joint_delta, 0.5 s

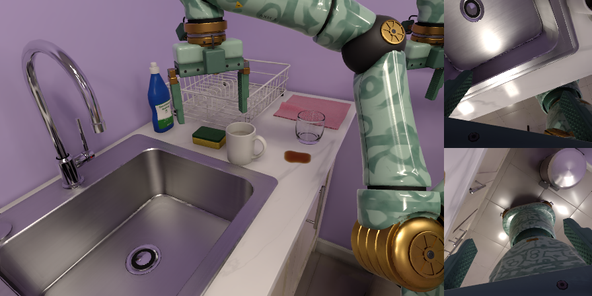R joints 157 8 -87 85 -90 128 -143, 412 14 1106, 0 0 -100, 0 -100 0, 110. L joints 161 -12 90 81 -16 137 56, 403 463 1142, -8 0 -100, 9 -100 -1, 110. Torso joints 130. Camera -61 548 1360, 82 -18 -54, -23 -97 -4

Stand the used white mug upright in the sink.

R499500500500500499500500 L493455725492663301932500
